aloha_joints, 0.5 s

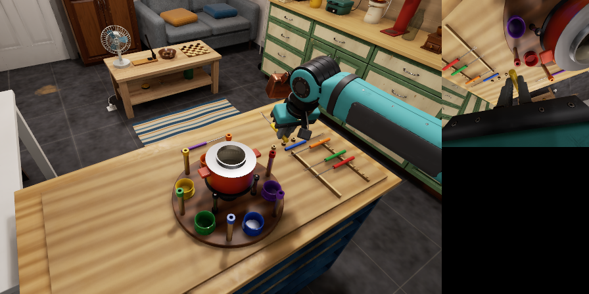R joints -2 -11 99 -7 75 23, 602 -12 232, 30 -11 -95, 36 93 0, 12. Camera 223 486 726, 59 -43 -68, -57 -82 3
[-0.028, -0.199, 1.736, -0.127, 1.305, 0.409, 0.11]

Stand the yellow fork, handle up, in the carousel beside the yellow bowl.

[-0.129, -0.059, 1.437, -0.070, 1.693, 0.823, 0.00]
